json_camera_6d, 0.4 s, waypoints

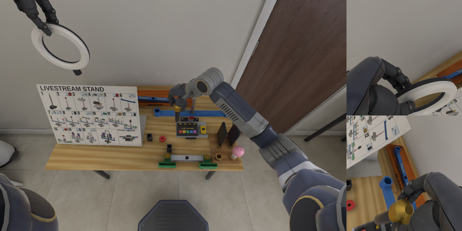R 20 -41 683, 0 58 82, -71 -58 41, 34, tips 15 21 124, 24 70 125, 6 70 125, -10 43 56, -22 42 51. L -362 -258 453, 0 57 82, 1 82 -57, 16, tips 15 -30 125, 24 -61 126, 6 -62 125, -10 -43 56, -22 -42 51. Base. Head 0 55. Camera 804, 0 -57 -82
{"right": {"position": [0.020, -0.041, 0.683], "rotation": [-0.708, 0.577, -0.407, -0.706, -0.576, 0.412], "gripper": 0.034, "thumb": [0.015, 0.021, 0.124], "index": [0.024, 0.070, 0.125], "middle": [0.006, 0.070, 0.125], "ring": [-0.010, 0.043, 0.056], "little": [-0.022, 0.042, 0.051]}, "left": {"position": [-0.362, -0.258, 0.453], "rotation": [1.000, -0.007, 0.008, 0.010, 0.823, -0.568], "gripper": 0.016, "thumb": [0.015, -0.030, 0.125], "index": [0.024, -0.061, 0.126], "middle": [0.006, -0.062, 0.125], "ring": [-0.010, -0.043, 0.056], "little": [-0.022, -0.042, 0.051]}, "base": [0.000, 0.000, 0.000], "head": [-0.001, 0.963]}

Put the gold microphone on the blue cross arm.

{"right": {"position": [-0.071, -0.109, 0.695], "rotation": [-0.807, 0.487, -0.335, -0.591, -0.664, 0.458], "gripper": 0.019, "thumb": [0.016, 0.037, 0.120], "index": [0.022, 0.061, 0.123], "middle": [0.006, 0.064, 0.123], "ring": [-0.010, 0.043, 0.056], "little": [-0.021, 0.042, 0.051]}, "left": {"position": [-0.363, -0.258, 0.453], "rotation": [1.000, -0.007, 0.007, 0.010, 0.822, -0.569], "gripper": 0.001, "thumb": [0.019, -0.059, 0.113], "index": [0.021, -0.043, 0.119], "middle": [0.005, -0.052, 0.121], "ring": [-0.010, -0.043, 0.056], "little": [-0.021, -0.042, 0.051]}, "base": [0.000, 0.000, 0.000], "head": [-0.001, 0.963]}
